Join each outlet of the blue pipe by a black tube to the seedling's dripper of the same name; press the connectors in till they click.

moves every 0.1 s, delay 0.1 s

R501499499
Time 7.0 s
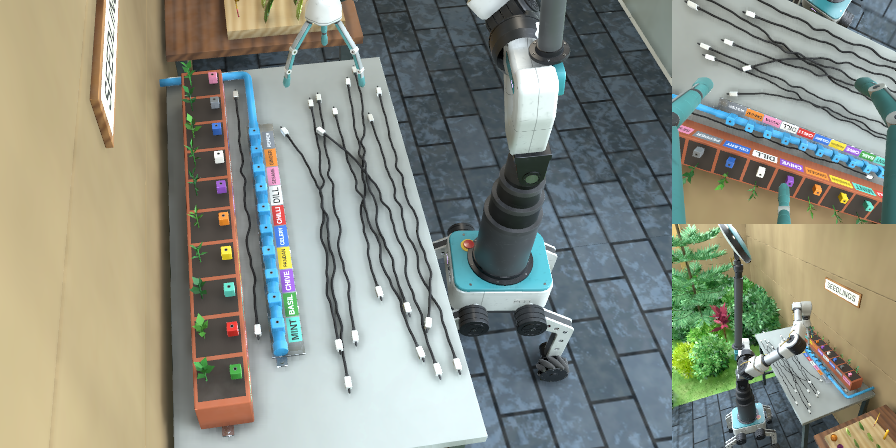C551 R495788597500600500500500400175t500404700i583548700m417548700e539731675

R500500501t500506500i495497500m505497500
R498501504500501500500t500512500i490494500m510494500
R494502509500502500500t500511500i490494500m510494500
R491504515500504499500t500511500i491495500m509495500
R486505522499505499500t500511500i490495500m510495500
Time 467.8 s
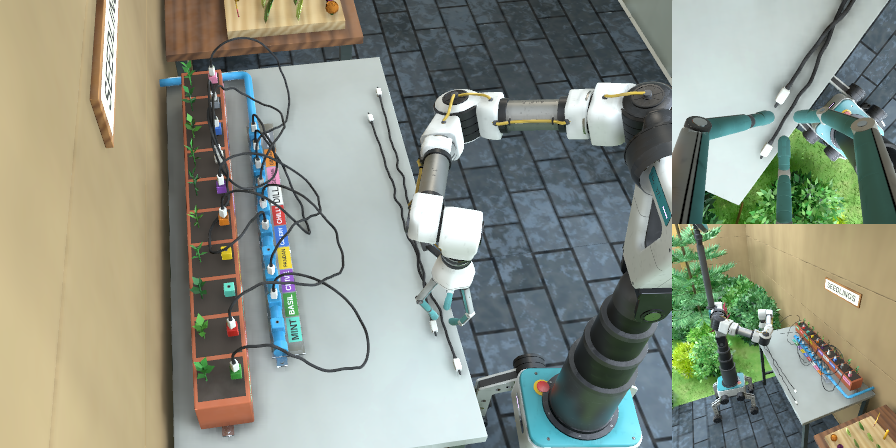C551 R559852473500600500598500519027t500480699i517510700m482510699e569791560

hold
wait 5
R501499498
hold
hold
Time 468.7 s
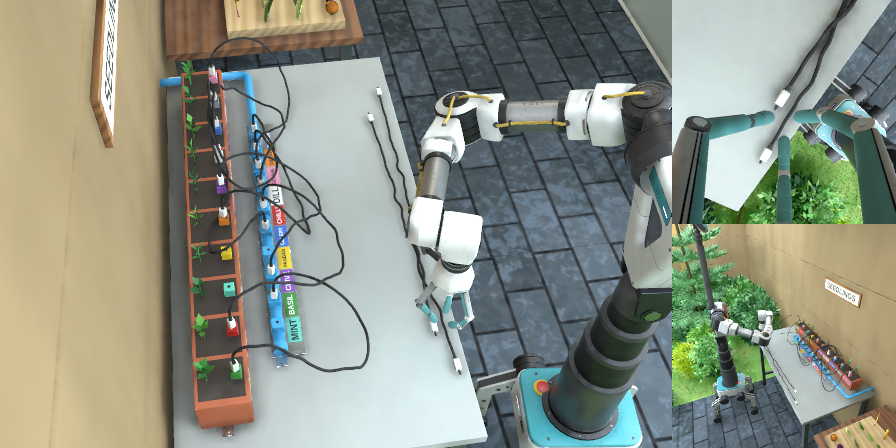C551 R559855473500600500598500518027t500480699i517510700m482510699e570792560

hold
hold
R499506502500501500500
R497513504500502500500
R495523508500503500500
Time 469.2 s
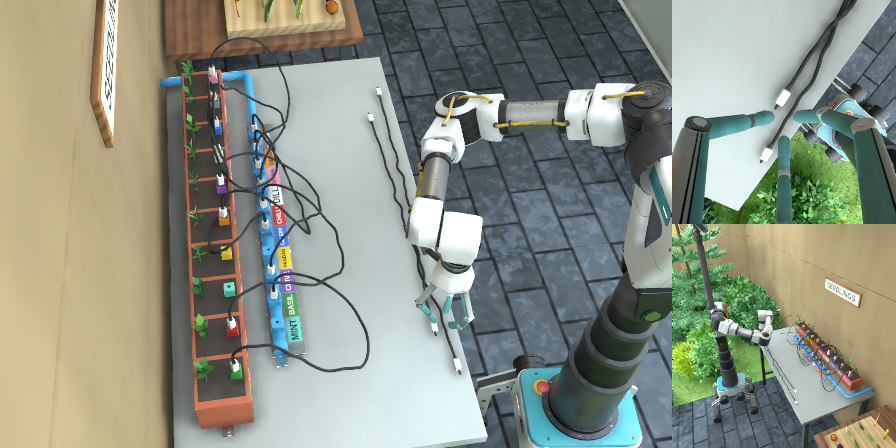C551 R559855473500600500598500518027t500480699i517510700m482510699e570792560

R493528509500503500500
R495529507500503500500
R497525504
R499519501
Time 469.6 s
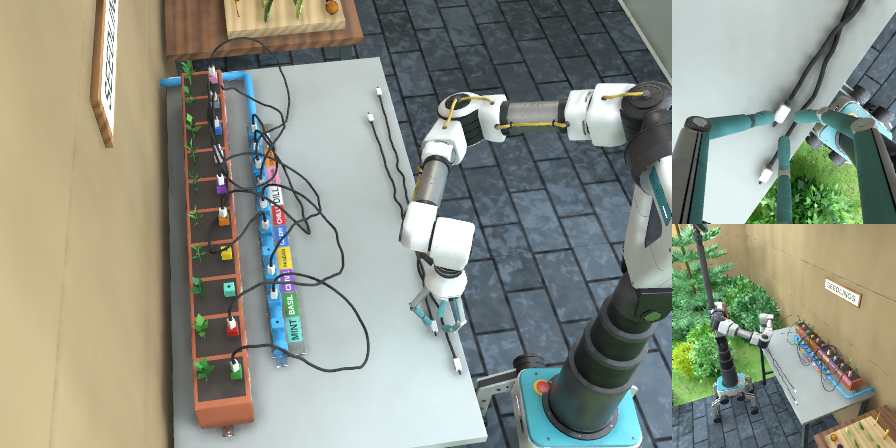C551 R557863475500600500599500515027t500480699i517510700m482510699e572796563

R500513500
R501507499
hold
hold
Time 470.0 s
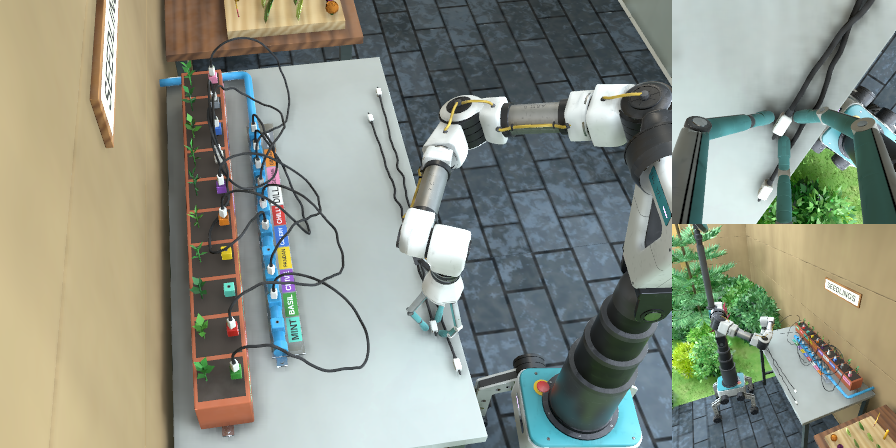C551 R556869476500600500599500514027t500480699i517510699m482510699e573798563

Rt500505500i496498500m503498500
R501500499
Rt500505500i496498500m503498500
Rt500501500i500501500m503498500
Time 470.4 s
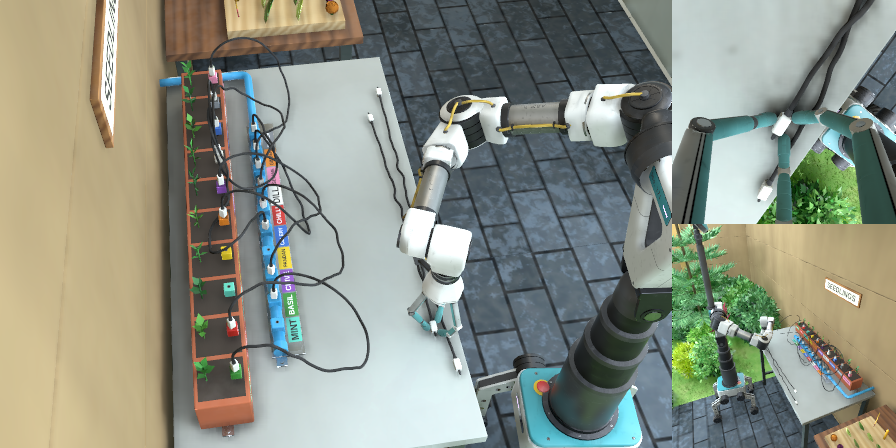C551 R556869476500600500599500514021t500484700i515509699m485509699e573798563

Ri499499500m501500500
R502500499499500500500t500514495i483490493m516491494
R501501501492498499500t500526489i467481484m531482485
R501501503485496498500t500536483i462475477m537476478
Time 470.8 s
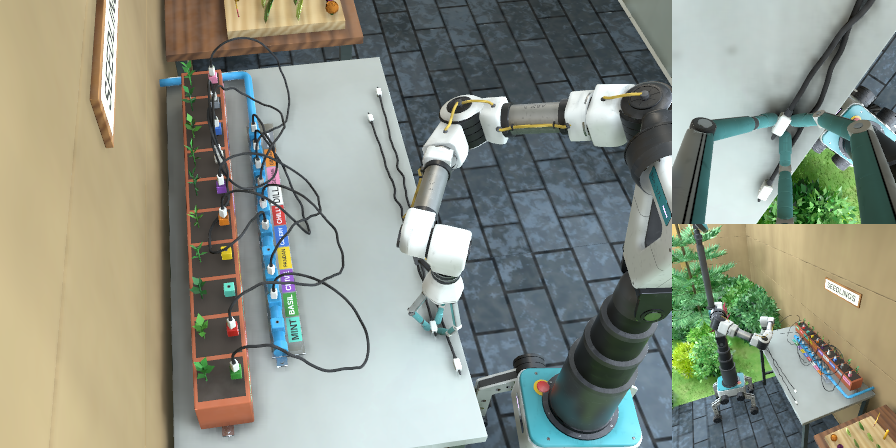C551 R556869476500600499599500514010t500486699i506508697m493508697e573798563

R500501505480494498500t500534484i469477480m531477480
R500502506479491499500t500533485
R500502505478486501500
R500503505478482503500
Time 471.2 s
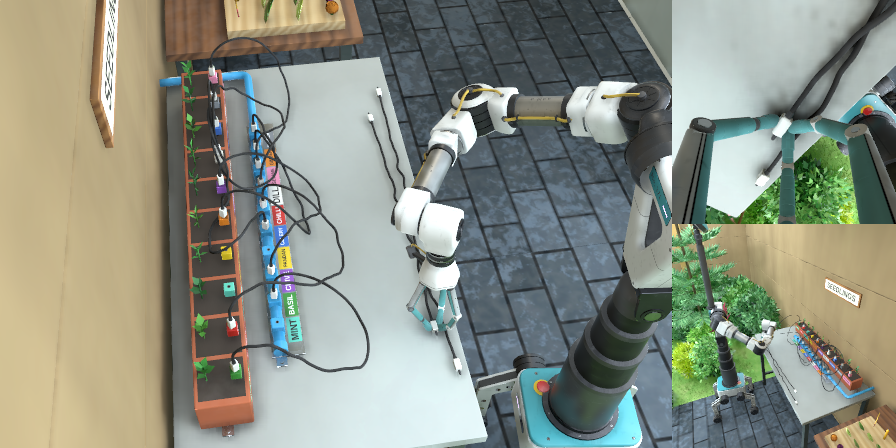C551 R556870476503597477597502522008t500488698i503508696m496508696e581801575

R500504504477479506500
R499505504477476508500
R500506504476473512500
R499506504476471516500
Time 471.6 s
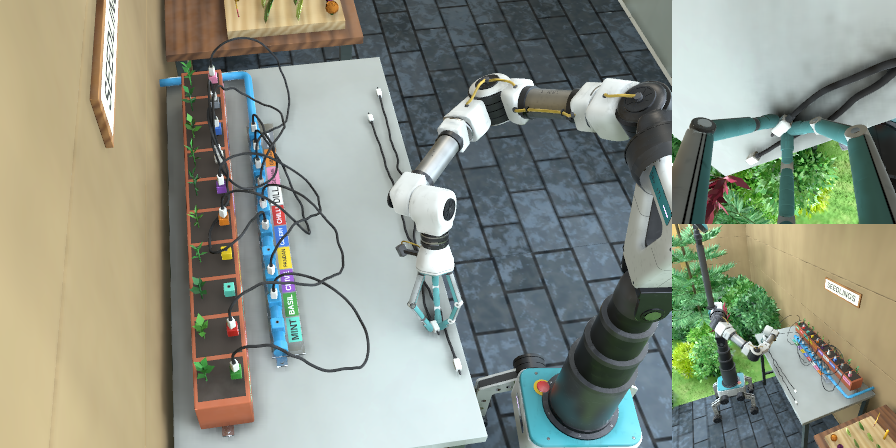C551 R556870477507588452588517545008t500488698i501509695m495508696e593804587

R500507504475469521500
R500507503476469523500i474476483
R500504502483478518500i477476484
R499500499i482478486m539481479
